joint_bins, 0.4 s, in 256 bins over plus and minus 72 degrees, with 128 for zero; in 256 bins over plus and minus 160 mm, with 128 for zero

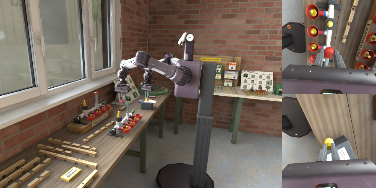R joints 109 50 -118 114 -74 5 -103, 436 -224 149, 0 0 -100, 96 -28 0, 11. L joints 119 32 -122 93 -74 23 56, 526 186 225, 0 1 -100, 100 -2 0, 28. Torso joints 734. Base. Camera -55 1563 692, 29 -92 -27, -95 -30 2

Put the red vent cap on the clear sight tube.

128 128 128 128 128 128 128 0 120 108 136 122 130 127 145 0 127 128 128 128
